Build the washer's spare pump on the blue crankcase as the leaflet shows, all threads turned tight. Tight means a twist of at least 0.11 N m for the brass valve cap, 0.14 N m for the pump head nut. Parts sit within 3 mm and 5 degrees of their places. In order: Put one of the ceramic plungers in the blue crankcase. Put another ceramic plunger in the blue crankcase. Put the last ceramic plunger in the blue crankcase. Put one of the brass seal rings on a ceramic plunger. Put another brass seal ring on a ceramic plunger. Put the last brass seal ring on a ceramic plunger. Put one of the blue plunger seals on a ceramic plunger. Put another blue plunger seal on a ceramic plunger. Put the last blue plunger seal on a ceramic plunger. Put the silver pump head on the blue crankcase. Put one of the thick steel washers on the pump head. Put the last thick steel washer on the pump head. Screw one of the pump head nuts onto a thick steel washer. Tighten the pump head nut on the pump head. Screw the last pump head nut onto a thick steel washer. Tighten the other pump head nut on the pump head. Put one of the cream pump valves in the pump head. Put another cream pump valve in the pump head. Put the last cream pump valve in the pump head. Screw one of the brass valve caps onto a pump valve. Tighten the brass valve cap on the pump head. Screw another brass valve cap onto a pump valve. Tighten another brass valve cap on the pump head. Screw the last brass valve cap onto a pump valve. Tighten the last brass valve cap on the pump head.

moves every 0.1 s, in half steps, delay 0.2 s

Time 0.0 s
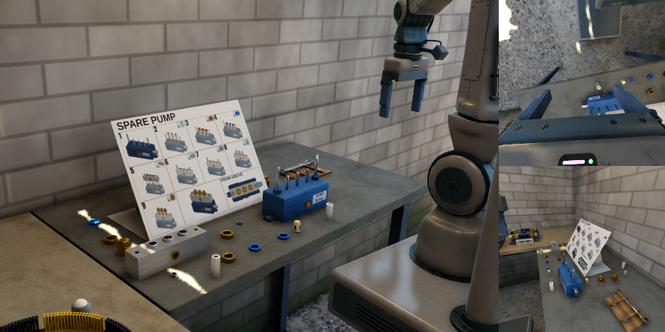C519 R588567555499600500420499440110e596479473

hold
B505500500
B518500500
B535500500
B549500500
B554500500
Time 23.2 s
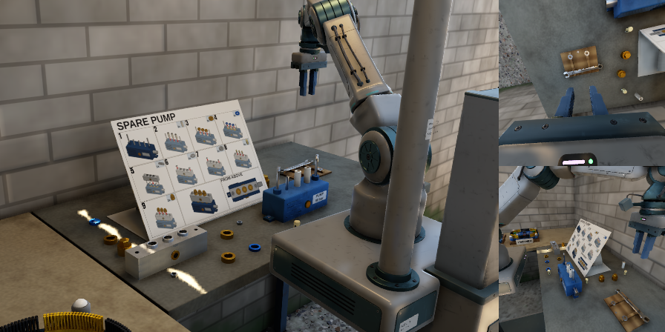C519 R545578657500600500420500439027e546515570

R484510499
R462526500502496502500
R430546499504488504500
R406560498508480508500
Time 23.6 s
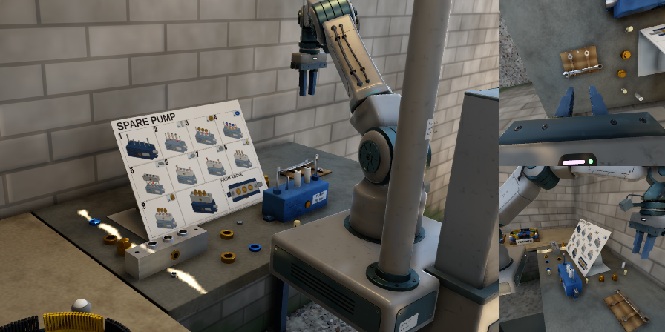C519 R544578657500600500420500439027e545515570

R386572497515468513500
R378578498519456519500
R372578498519448525500
R372578498519442529504
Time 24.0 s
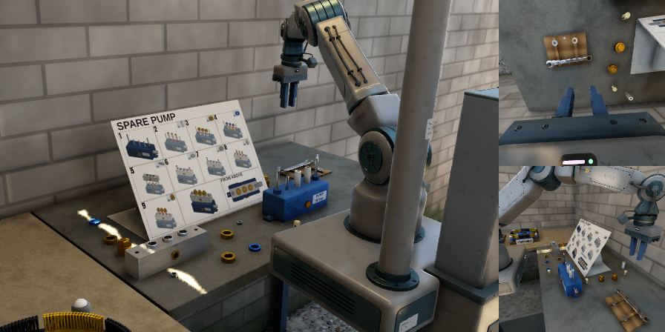C519 R527589657495600505429500430027e539516568

R370578496516442533500
R372578494514442533500
R372576494509448532500
R376576494507456528500e488576543
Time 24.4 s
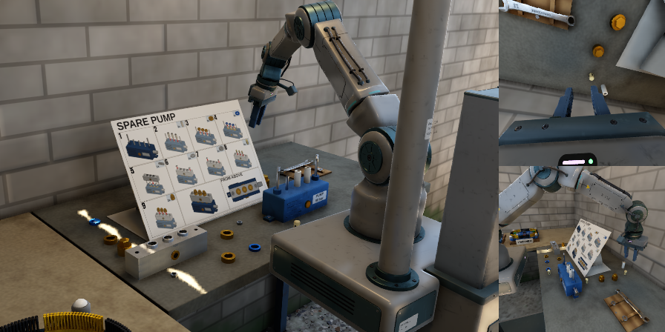C519 R501605656473596511460500408031e537519569

R390568493503468522500e476578533
R410556494503478514500e473570525
R436538497502488508500e477552515
R458526498
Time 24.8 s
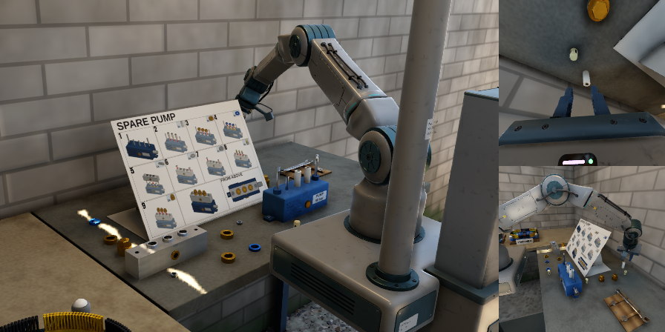C519 R477620654453588504490499401031e535533577

R480512499
R494504500
hold
hold
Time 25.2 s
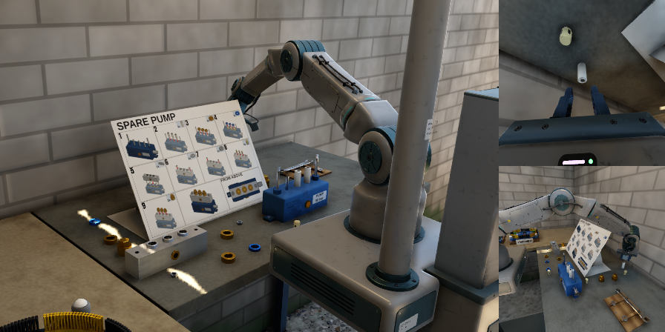C519 R467626653450587502495500400031e531540579

hold
R502512498
R504526496
R504544496
R502548498
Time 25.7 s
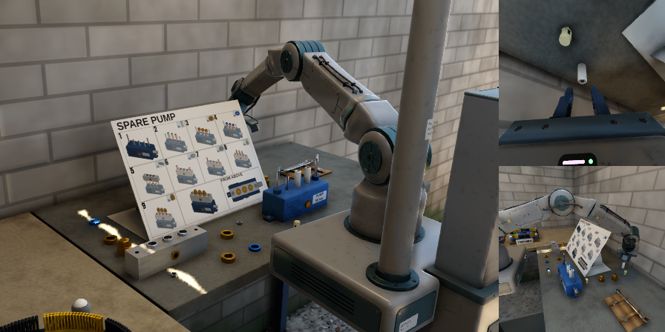C519 R467627653450587503495500400031e531541579

R500542500
R500528500
R500514500
R500506500
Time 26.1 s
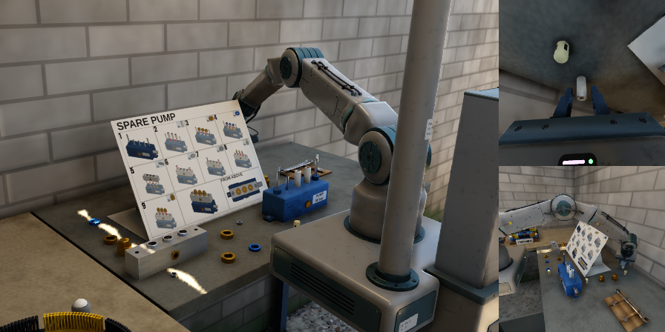C519 R467636653450587503495500400031e531545581

R500504498
R500502498500500500482
hold
hold
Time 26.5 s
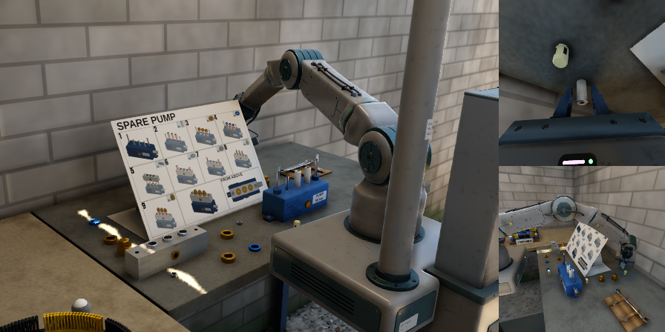C519 R467637653450587503495500400031e531546581

hold
hold
R500500500500500500496
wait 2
R510484498
R526470493
R557456483500496500500
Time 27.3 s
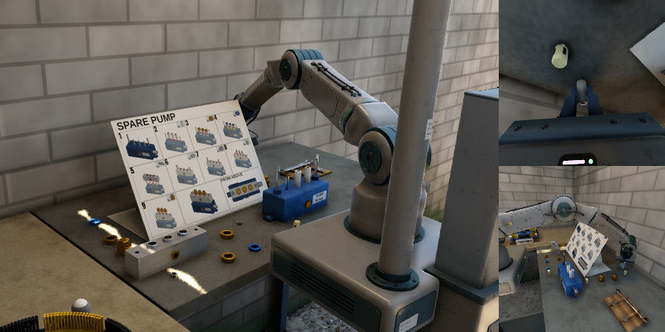C519 R467637653450587503495500400016e531546581

R589456470498492500500
R614456463498484500500
R624458454498476500500
R626462446498468500500
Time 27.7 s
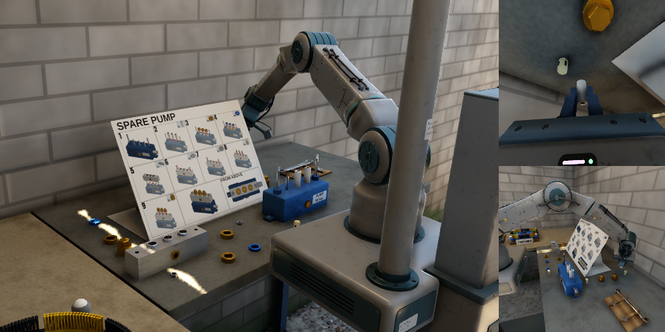C519 R480629648450587501498500400016e538535580

R621462434498462500500e571438477
R612460419498458500500
R600458403500454500500
R581456386498454500500
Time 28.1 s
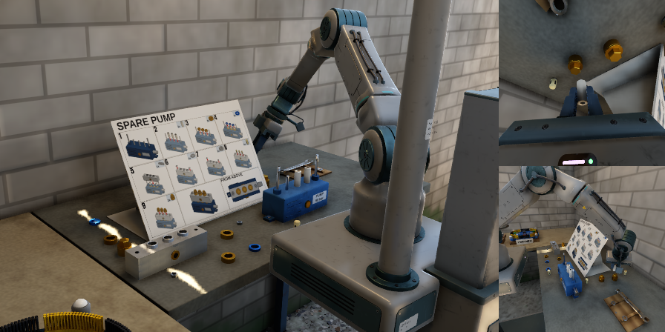C519 R505622637451586490520500402016e554521577

R566458377498454500500
R548458370498456500500
R536460364498458500500
R522460363498464500500
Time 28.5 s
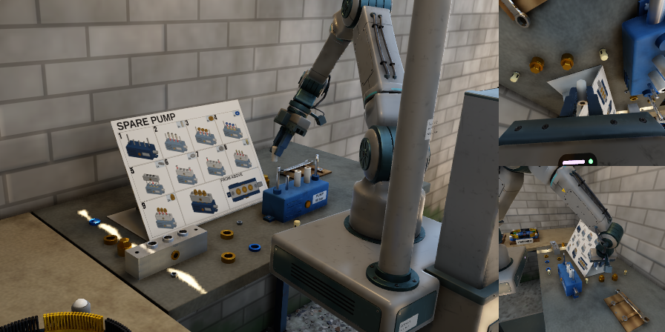C519 R520613615456586476549501413016e564508567

R514464365500470498500
R507468382500478500500
R505474402498486500500
R503482430498492500500
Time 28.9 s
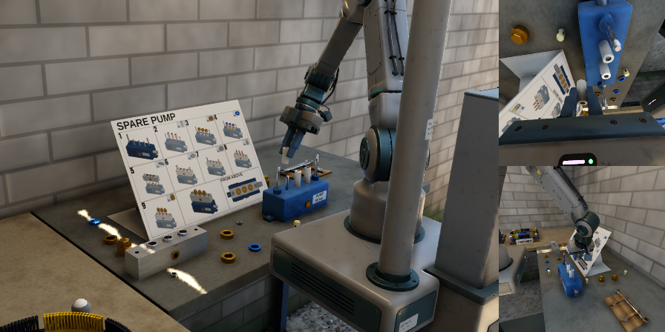C519 R525606589463587467567501426016e567495552

R502488454
R499494476
R500496492
hold
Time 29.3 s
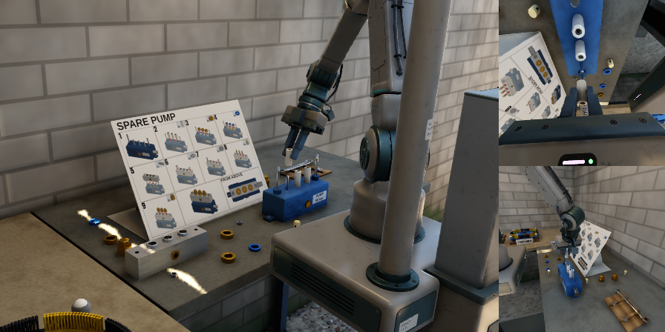C519 R526603575465587465571500429016e567488541

hold
hold
R500518502
R500534502
R500544502e491516532
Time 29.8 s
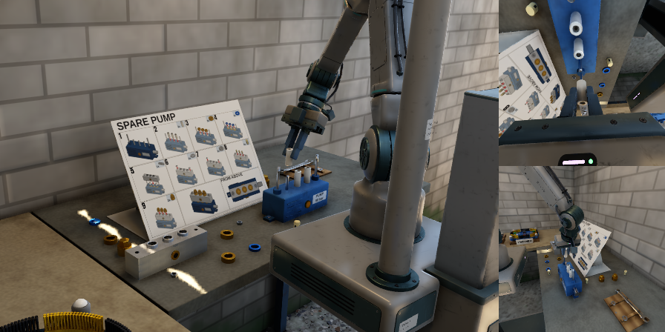C519 R526603575465587465571500430016e567488540

R500540502
R500536500
R500534498
R500534500
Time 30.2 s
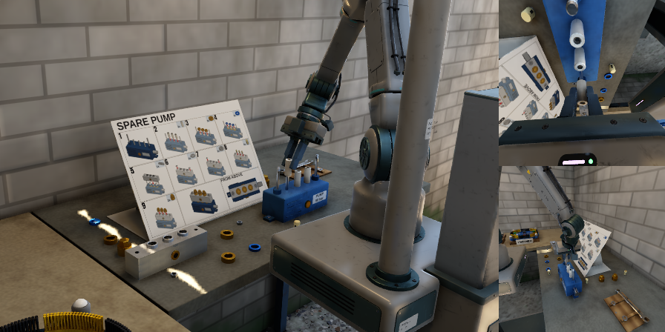C519 R526611575465586464571500430016e566491546

R500534500
R500530500
R500526500
hold
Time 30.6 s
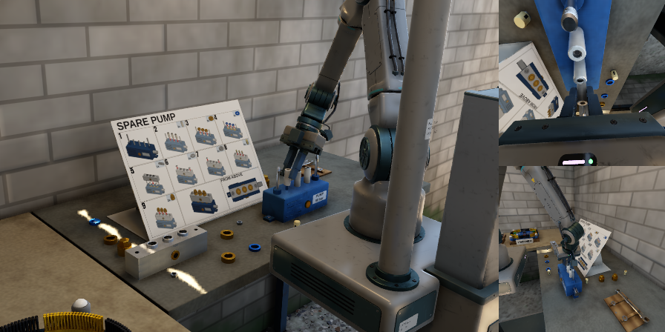C519 R526618575465587464571500430016e566494551

hold
R500500500
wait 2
R500500500500500500511
hold
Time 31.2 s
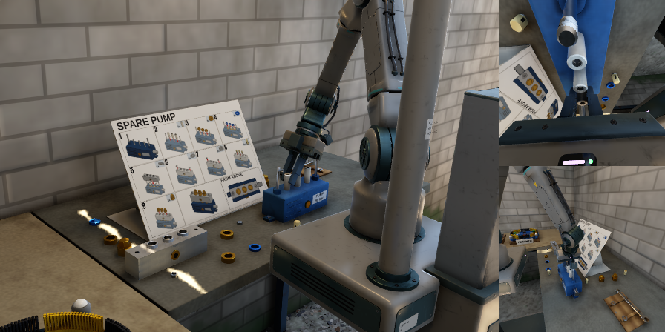C519 R526620575465587465571500429016e566496553

hold
hold
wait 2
R500480500
R500458500
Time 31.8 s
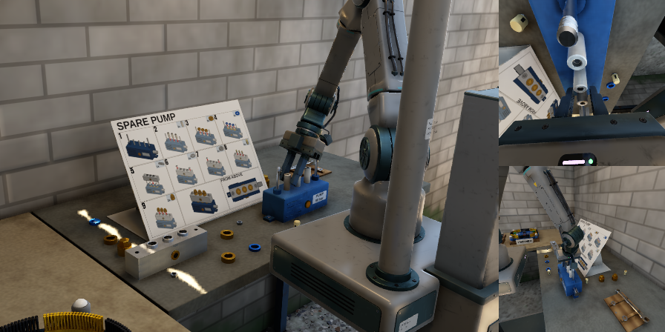C519 R526620575465587465571500429027e566496553

R492430494502506498500
R479418483502514498500
R456432466506530494500
R440460451509546488500
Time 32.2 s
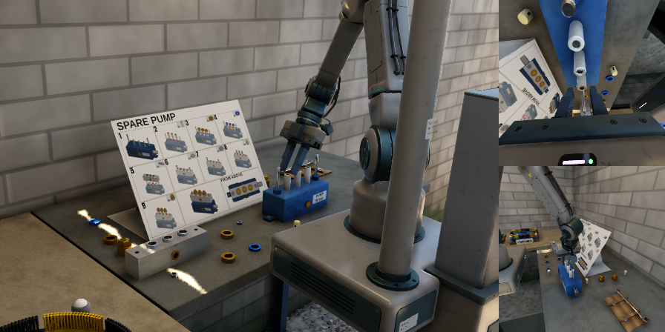C519 R525611575465587466569500428027e566492547

R431492445509560482500
R436514449509568480500
R446526456507570480500
R454530460505568480518
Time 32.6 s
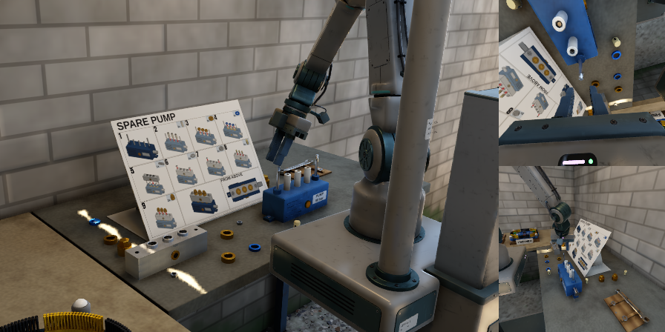C519 R513604565465592483542500409027e563483528

R458530464501564480500
R462530466499560480500
R462532466497560480500
R462534460495564480500
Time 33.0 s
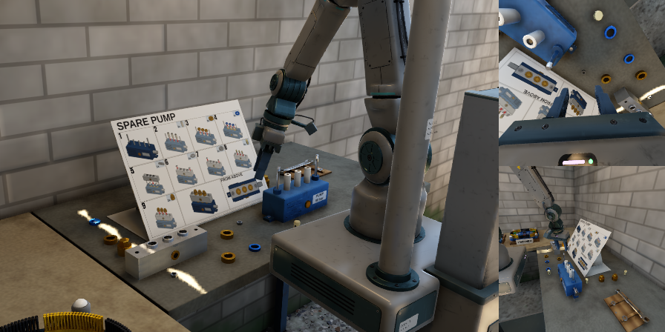C519 R505610557475597500497500400045e556482521

R458540454493568478500
R450552448491570478500
R443562443489568480500
R449572446489554486500
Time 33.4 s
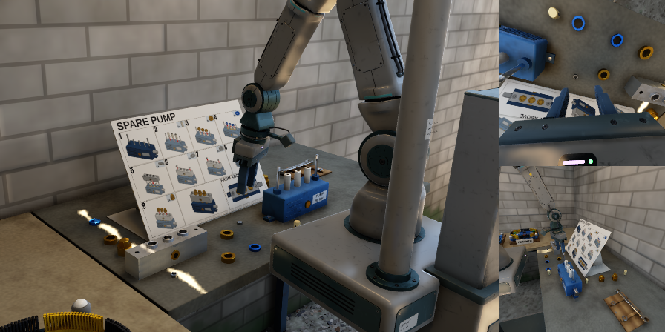C519 R497618549490599505455500411045e543485519

R460572458494534492500
R477560475496516498500
R489542488
R500520498
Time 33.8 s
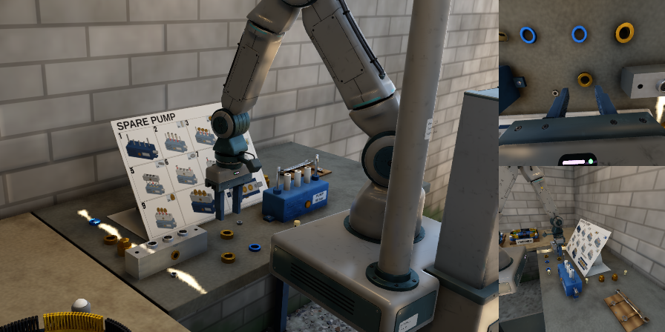C519 R488631540500600500429501429045e522494517

R502508500
R500500500
hold
hold
R502514498
